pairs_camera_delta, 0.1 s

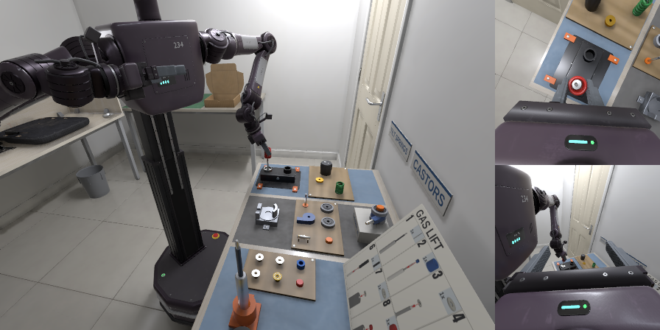R -199 -224 600, 68 -34 65, 71 8 -70, 110. L 96 -67 1150, 51 72 47, 13 48 -87, 33. Base. Camera 658, -6 -87 -49

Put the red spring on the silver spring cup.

R: position x=+0 y=+0 z=+0 | L: position x=+0 y=+5 z=+3 grip=-10 | base forward=+0 left=+0 turn_left=+0.0
